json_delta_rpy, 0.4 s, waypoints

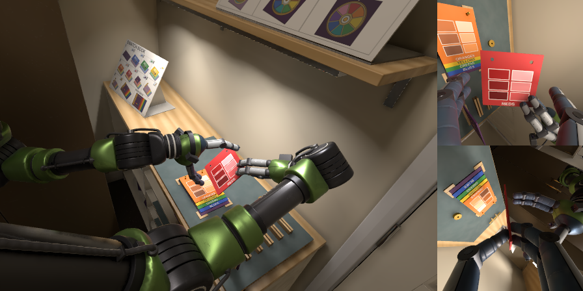R 588 -1 1093, -47 76 -44, -71 -4 70, 0, tips 0 -8 144, 12 7 146, -12 6 147. L 537 53 1087, 74 -4 -67, 66 -13 74, 126, tips 0 72 145, 12 -71 147, -12 -71 146. Camera 263 -350 1527, 44 66 -61, 87 -48 11

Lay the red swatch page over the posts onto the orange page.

{"right": {"position": {"x": 0.4, "y": -0.1, "z": -0.1}, "thumb": {"thumb_x": 0.0, "thumb_y": 19.0, "thumb_z": -10.0}, "index": {"index_x": 0.0, "index_y": -15.9, "index_z": -7.9}, "middle": {"middle_x": 0.0, "middle_y": -18.5, "middle_z": -9.2}}, "left": {"position": {"x": 24.8, "y": -1.5, "z": -21.8}, "rotation": {"roll": -1.1, "pitch": 0.3, "yaw": 0.0}, "thumb": {"thumb_x": 0.0, "thumb_y": 0.6, "thumb_z": 0.0}, "index": {"index_x": 0.0, "index_y": 0.2, "index_z": 0.1}, "middle": {"middle_x": 0.0, "middle_y": 0.6, "middle_z": 0.1}}}
